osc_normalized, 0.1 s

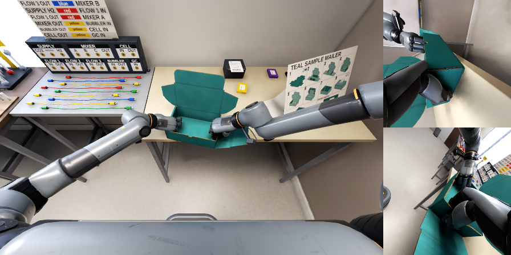R 471 -119 902, 12 -3 -99, 20 98 0, 0, tips 17 40 123, 24 54 125, 6 52 124, -13 48 120. L 559 92 881, 68 -14 -72, 21 98 1, 6, tips 14 -34 123, 24 -55 122, 6 -57 123, -14 -62 120. Base. Head 0 55. Camera 115 -1 1481, 58 0 -82, 0 -100 0

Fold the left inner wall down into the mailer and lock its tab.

[0.000, 0.000, 0.000, 0.000, 0.000, 0.000, 1.00, 0.000, 0.000, 0.000, 0.000, 0.000, 0.000, 0.000, 0.000, 0.000, 0.000, 0.000, 0.000, 0.003, -0.005, 0.007, 0.000, -0.033, 0.006, 1.00, 0.008, -0.054, -0.029, -0.002, 0.033, -0.009, 0.000, 0.015, -0.001, 0.000, 0.000, 0.000, 0.000, 0.000, 0.000, 0.000, 0.000]
